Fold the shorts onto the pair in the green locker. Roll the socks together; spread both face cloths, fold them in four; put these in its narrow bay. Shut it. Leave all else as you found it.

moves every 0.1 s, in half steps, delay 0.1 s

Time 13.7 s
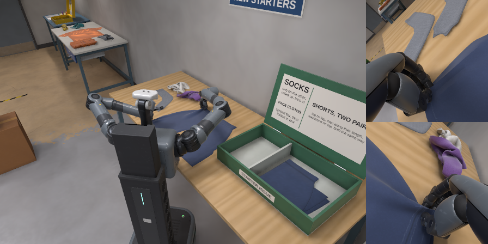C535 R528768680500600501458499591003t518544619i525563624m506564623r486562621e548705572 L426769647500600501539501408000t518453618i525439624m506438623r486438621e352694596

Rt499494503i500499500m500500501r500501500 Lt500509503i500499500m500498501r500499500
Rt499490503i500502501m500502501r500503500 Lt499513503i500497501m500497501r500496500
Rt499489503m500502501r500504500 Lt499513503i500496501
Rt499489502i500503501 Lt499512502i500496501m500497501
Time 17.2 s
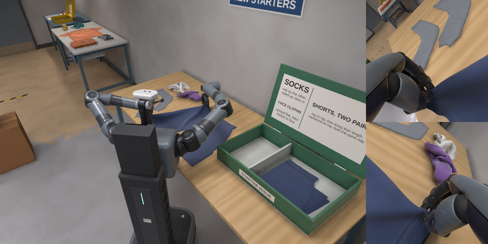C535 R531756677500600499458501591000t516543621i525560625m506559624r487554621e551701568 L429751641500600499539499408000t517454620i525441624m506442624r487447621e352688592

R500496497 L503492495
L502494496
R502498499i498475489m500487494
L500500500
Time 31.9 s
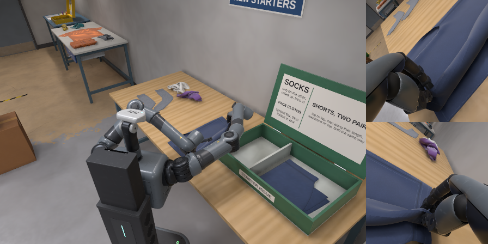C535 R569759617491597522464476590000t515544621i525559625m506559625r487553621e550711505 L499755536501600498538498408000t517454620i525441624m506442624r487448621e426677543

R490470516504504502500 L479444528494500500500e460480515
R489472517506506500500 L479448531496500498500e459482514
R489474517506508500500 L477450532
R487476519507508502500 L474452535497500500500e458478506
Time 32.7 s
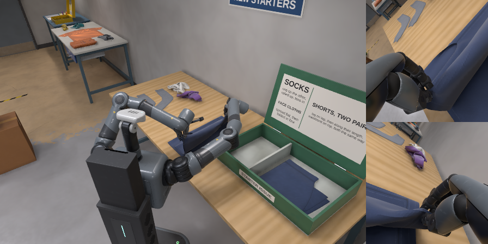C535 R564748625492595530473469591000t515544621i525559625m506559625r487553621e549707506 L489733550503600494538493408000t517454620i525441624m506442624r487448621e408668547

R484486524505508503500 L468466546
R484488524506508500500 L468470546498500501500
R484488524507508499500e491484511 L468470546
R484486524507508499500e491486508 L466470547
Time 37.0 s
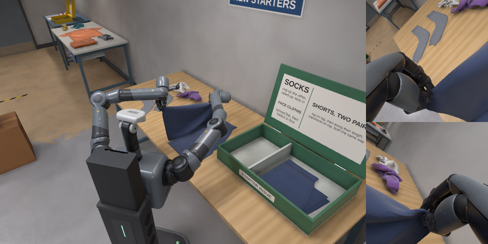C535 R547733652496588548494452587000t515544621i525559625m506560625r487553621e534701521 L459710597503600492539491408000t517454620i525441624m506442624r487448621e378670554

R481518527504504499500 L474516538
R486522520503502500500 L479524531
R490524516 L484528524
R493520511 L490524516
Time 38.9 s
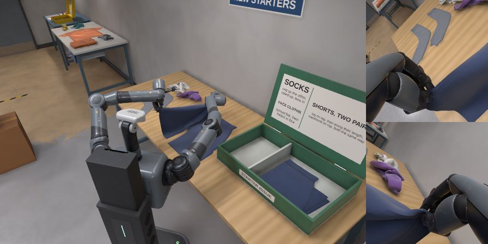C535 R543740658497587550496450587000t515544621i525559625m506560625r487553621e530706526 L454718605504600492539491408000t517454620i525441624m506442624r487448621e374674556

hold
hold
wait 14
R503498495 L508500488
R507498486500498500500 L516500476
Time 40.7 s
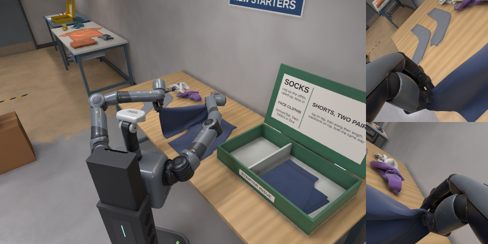C535 R543740658497587550496450587000t515544621i525559625m506560625r487553621e530705526 L454718605504600492539491408000t517454620i525441624m506442624r487448621e375674556

R515498477497498500500 L526500462
R518500472497496500500 L534500453502502499500
R520500470497496500500 L538500449e523486491
R521502469497496500500 L537502448e528484490
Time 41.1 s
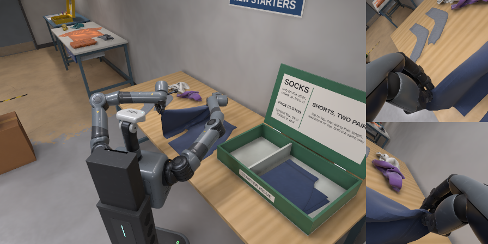C535 R546740653496587548494451587000t515544621i525559625m506560625r487553621e535704521 L460719597504600492538491408000t517454620i525441624m506442624r487448621e378672555

R518500472497494500500 L533504449501500502500
R518500472494494500500 L533506449
R518502472494494500500 L533508449501500502500
R518506472494494500500 L533510449
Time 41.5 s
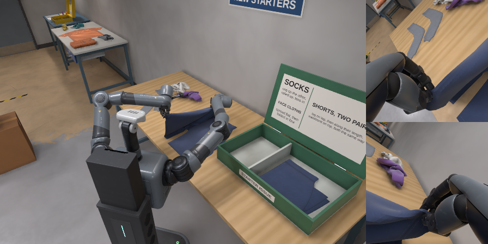C535 R550740647495589546490454588000t515544621i525559625m506560625r487553621e540704516 L467720586503600493538493408000t517454620i525441624m506442624r487448621e384670554

R520508470494494500500 L533510449501502502500
R518506472494492500500e514502483 L533512449503502500500
R518510472494492500500e512502487 L531516450504500502500
R516510473494494500500 L530522451504500502500
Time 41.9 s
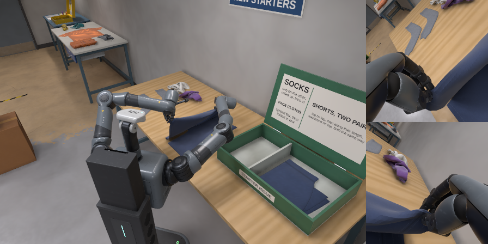C535 R554742641493591542485458589000t515544621i525559625m506560625r487553621e544705512 L474723575502600495538495408000t517454620i525441624m506442624r487448621e391669552

R516512473494494500500 L531526453504500502500
R518514475494492500500 L531526453504500502500
R518518475494492500500 L528528455504500502500e540494485
R516518476494492500500 L526532457504500502500
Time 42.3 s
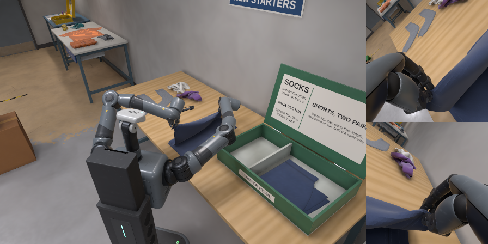C535 R558745635492592538480461590000t515544621i525559625m506560625r487553621e547707510 L480728565501600499538499408000t517454620i525441624m506442624r487448621e400668550

R515518477496494498500 L526536457505500503500
R515520477496494498500 L526540460507500502500
R513524478494492500500 L526542462507500502500
R513524481494492500500 L523544465507500502500
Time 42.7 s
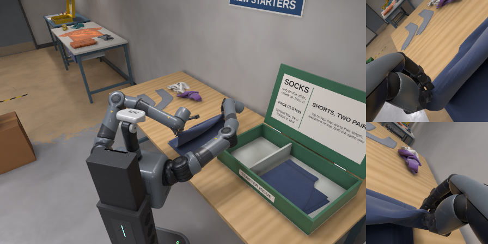C535 R561749630491593534475465590000t515544621i525559625m506559625r487553621e548709508 L486736557499600503539504408000t517454620i525441624m506442624r487448621e410669547

R510526484494492500500 L520548468507500502500
R510526484493494498500 L518550469508500504500
R508528485493492498500 L516552473510500505500
R508530488496492498500 L516554476510502505500
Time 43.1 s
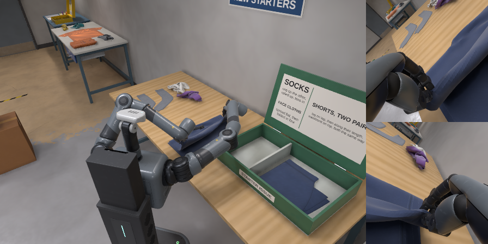C535 R563755626490595530470469590000t515544621i525559625m506559625r487553621e549712508 L490747550496599509538510408000t517454620i525441624m506442624r487448621e420672544

R508530491496492498500 L513556478510502502500
R506530492493492498500 L510556484510500502500
R502522496 L505544490508500504500e531532500
R500516497496496498500 L503528495507500502500e521530509
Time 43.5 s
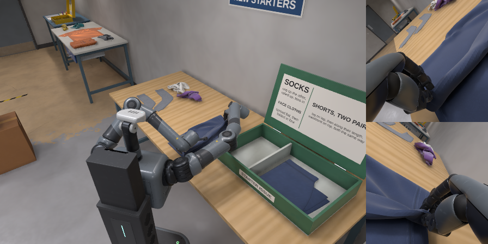C535 R565762624490596525464472589000t515544621i525559625m506559625r487553621e548715510 L492759546493598517538518409000t517454620i525441624m506442624r487448621e428678542

R500510497 L502516496e511518507
R499506498 L500510497503500500500
L499506498
hold
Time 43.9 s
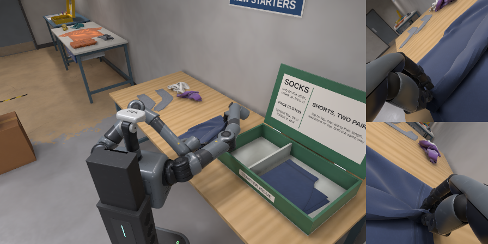C535 R565764624490597524463474589000t515544621i525559625m506559625r487553621e547716511 L493762546492598520538521410000t517454620i525441624m506442624r487448621e430680543

hold
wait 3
R498500501
hold
hold
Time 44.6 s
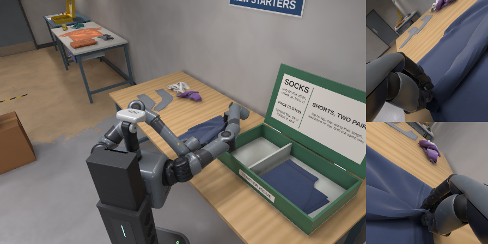C535 R565764624490597524463474589000t515544621i525559625m506559625r487553621e547716511 L493762545493598520537521410000t517454620i525441624m506442624r487448621e430680543

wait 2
R500498497t507529484i498478490m500488494r500501500 L502500499t505474485i498521491m500510495r500499500e501508504
R502496496t504515494i499486495m500492497r500503500 L503500495t503488494i499513495m500506497r500496500e502514509
R502494496t502492501i500502499m500503499r499511500 L503498495t501510502i500498500m500495500r499489500
R500494497t502491502i500501500m500500499r499506500 L503498495t500512503i500499500m500498500r499494500
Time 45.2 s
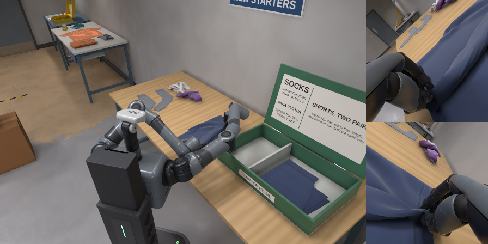C535 R565763623490597524463474589000t515543622i525559625m506559625r487555621e548716510 L493762545493598519537521410000t517455620i525441624m506442624r487445621e430682544

R500494497t502485502i501507500m500506500r499509500 Lt500519503i501492500m500492500r499491500
Rt502480501i501513500m500511500r499510499 Lt500519502i501488501m500489501r499490500
Rt501481500i501516500m500515500r499515500 Lt500518500i501484500m500485500r499490500
Rt500483500i502516500m500516500r498517500 Lt500517500i502484500m500484500r499488500
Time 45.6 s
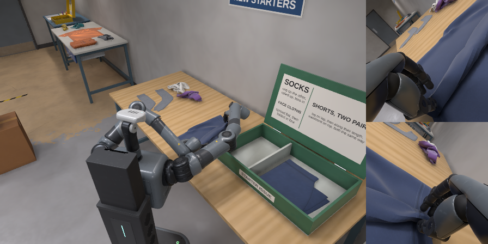C535 R565762623490597524463474589028t517524624i525569625m506568624r486567621e548715510 L494762544493598520537521410028t517475624i525432625m506432625r486432621e431682543

Rt499489500i501512500m500513500r499513500 Lt500512500i501488500m500487500r499487500
Rr499508500 Lr499488500
Lt500503500i500497500
Lr500497500
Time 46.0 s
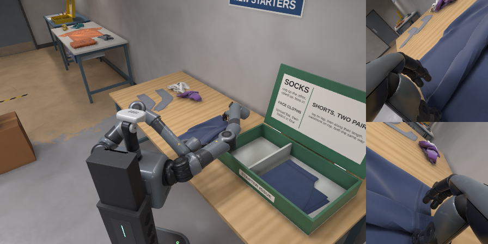C535 R565762623490597524463474589056t517511624i527583625m506583624r484583621e548715510 L494762544493598520537521410056t517489624i527417625m506417625r484418621e430682543

R500500500
hold
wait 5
Re505518496
R500500500
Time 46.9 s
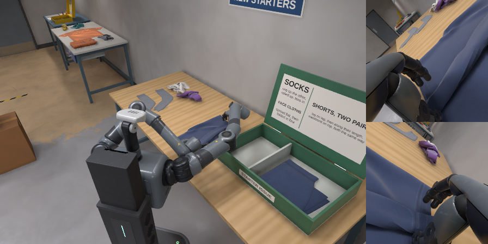C535 R565762623490597524463474589057t517510623i527583625m506584624r484584621e548717510 L493762544493598519537521410057t517490623i527417625m506416625r484416621e430682543

R499502498e506522495
R493496501496500498500e500518497 L500494506496500498500
R486492499492500496500 L499488514489500496500e481484506
R477486501486502493500 L500486521484500493500e473474505
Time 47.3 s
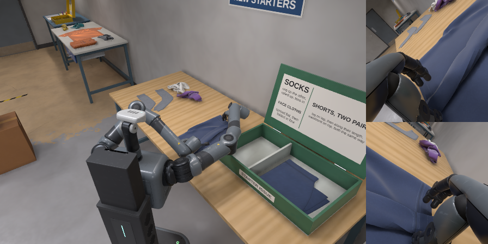C535 R564762623491597521463477590057t517510623i527583625m506584624r484584621e549719509 L494761546494599516538517409058t517490623i527417625m506416625r484416621e429681544

R473484502484502493500 L499484527481500493500e468482514
R470486502481502493500 L499488527479500491500
R474492501481502493500 L501492526478500492500
R477494501481502493500 L501494523478500492500
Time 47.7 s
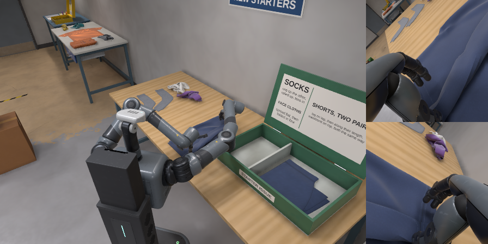C535 R559759623497600508464491593057t517510623i527583625m506584624r484584621e546715512 L494758551499600501538501408058t517490623i527417625m506416625r484416621e421679549

R479496500481502493500 L501496520479498491500
R480498498479502491500 L501500520482500491500
R480502498478502492500 L501504520484500493500
R484504500478504492500 L501508517485500494500
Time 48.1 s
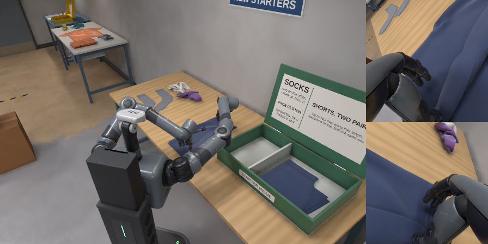C535 R555759622502600493465507593057t517510623i527583625m506584624r484584621e541713518 L495758554505599487538486409058t517490623i527417625m506416625r484416621e416682554

R484508500479502491500 L503512516486500493500
R486510499479502491500 L503516513486500493500
R487512498478502492500 L502518512486500493500
R489512499482502494500 L502516509488500495500
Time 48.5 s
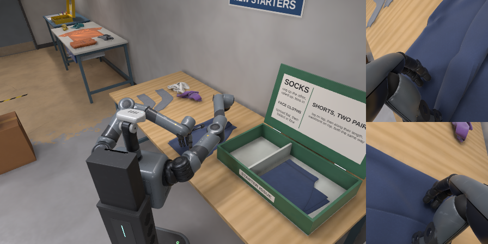C535 R552761621508597477468524592057t517510623i527583625m506584624r484584621e530713527 L495761557509597476537474411058t517490623i527417625m506416625r484416621e412686558

R492510499488500495500 L501512507492500496500
R496506498493500495500 L501508504495500497500
R496504495496500498500e489514509 L501506502
R500502494e507518499 L502502499
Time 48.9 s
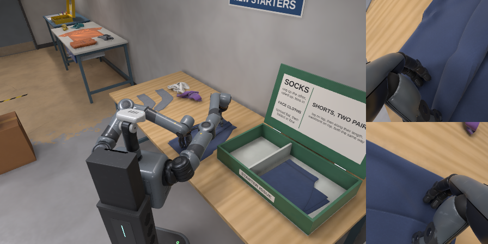C535 R551762621510595471469530590057t517510623i527583625m506584624r484584621e523715532 L496763558512595472537469412058t517490623i527417625m506416625r484416621e411688560

R503502497e506508498
hold
hold
R497500500 L497502500
